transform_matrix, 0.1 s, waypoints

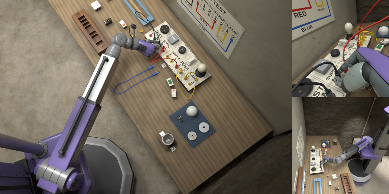R 727 472 69, 69 33 -64, 43 -90 0, 0, tips 15 41 122, 15 64 122, 7 33 73, -8 29 66, -17 31 59. Base. Camera 478 -188 1391, 6 29 -96, 93 -37 -6
matrix: 0.584 0.428 0.690 0.727 0.273 -0.904 0.329 0.472 0.765 -0.004 -0.644 0.069; gripper: 0.000; thumb: 0.015 0.041 0.122; index: 0.015 0.064 0.122; middle: 0.007 0.033 0.073; ring: -0.008 0.029 0.066; little: -0.017 0.031 0.059
base: 0.000 0.000 0.000

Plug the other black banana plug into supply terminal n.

matrix: 0.584 0.428 0.690 0.727 0.273 -0.904 0.329 0.472 0.764 -0.004 -0.645 0.057; thumb: 0.018 0.061 0.112; index: 0.019 0.044 0.117; middle: 0.007 0.032 0.071; ring: -0.009 0.029 0.063; little: -0.017 0.031 0.058
